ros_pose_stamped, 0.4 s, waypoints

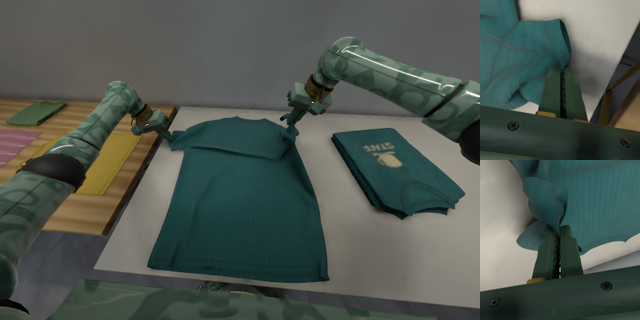R 616 -131 147, 16 25 -95, -5 97 25, 4. L 620 334 25, 9 -36 -93, 4 93 -36, 3. Base. Camera 165 6 489, 62 5 -78, 8 -100 0
right_pose: {position: {x: 0.6163, y: -0.1306, z: 0.1467}, orientation: {x: -0.016, y: 0.988, z: 0.127, w: 0.081}}
right_gripper: {position: 0.0038}
left_pose: {position: {x: 0.6201, y: 0.3343, z: 0.0251}, orientation: {x: 0.011, y: 0.982, z: -0.184, w: 0.047}}
left_gripper: {position: 0.0027}
base: {forward: 0.0000, left: 0.0000, turn_left: 0.000}

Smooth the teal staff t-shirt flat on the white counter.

right_pose: {position: {x: 0.6168, y: -0.1522, z: 0.1436}, orientation: {x: -0.014, y: 0.987, z: 0.143, w: 0.076}}
right_gripper: {position: 0.0032}
left_pose: {position: {x: 0.6201, y: 0.3344, z: 0.0251}, orientation: {x: 0.011, y: 0.982, z: -0.185, w: 0.047}}
left_gripper: {position: 0.0000}
base: {forward: 0.0002, left: 0.0000, turn_left: 0.000}
